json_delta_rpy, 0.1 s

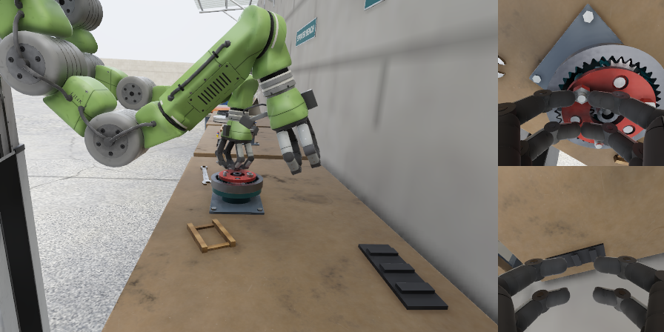R 547 -352 198, 40 -13 -91, 48 87 8, 25, tips 18 -21 131, 18 21 130, -18 20 131, -18 -20 131. L 502 19 89, -9 -5 -99, 45 -89 0, 11, tips 19 14 130, 18 -14 131, -18 -7 130, -18 8 130. Base. Camera 257 -848 346, 31 91 -26, 95 -31 5

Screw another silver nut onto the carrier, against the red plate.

{"left": {"position": {"x": -0.1, "y": 3.2, "z": 0.1}, "rotation": {"roll": 0.0, "pitch": 0.1, "yaw": -12.0}, "grip": 0.00}}
